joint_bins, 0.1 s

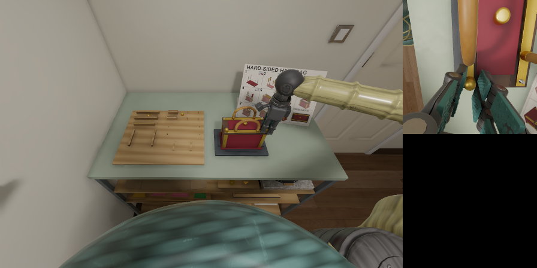R joints 98 79 77 128 88 85 166, 551 -387 168, 1 0 -100, 89 -45 1, 19. Torso joints 698. Base. Head -10 51. Camera 125 -14 721, 62 -11 -78, -17 -99 0

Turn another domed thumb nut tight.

128 128 128 128 128 128 129 65 128 128 128 128 128 128
